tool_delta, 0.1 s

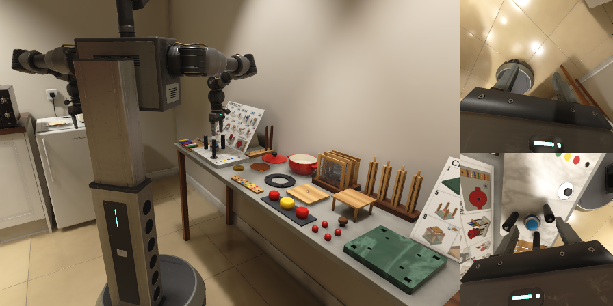R -75 434 1600, 1 100 1, -47 1 -88, 74. L -871 396 1609, 0 100 0, 51 0 86, 68. Base. Camera 587, 0 33 94, 100 0 0

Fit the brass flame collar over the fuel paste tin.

R551531507499500500500 L499500499500500500500 B500500500
